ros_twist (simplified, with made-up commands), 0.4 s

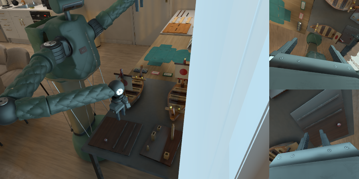R 595 -362 138, -1 2 -100, -21 -98 -1, 37. L 523 195 623, 0 0 -100, 14 -99 0, 110. Camera 1043 -1044 907, -36 73 -58, 92 39 -8

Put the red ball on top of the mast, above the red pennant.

right_twist: {linear: {x: -0.102, y: -0.196, z: -0.087}, angular: {x: -0.03, y: 0.00, z: 0.46}}
right_gripper: {position: 0.037}
left_twist: {linear: {x: 0.000, y: -0.001, z: 0.000}, angular: {x: 0.00, y: 0.00, z: 0.00}}
left_gripper: {position: 0.110}
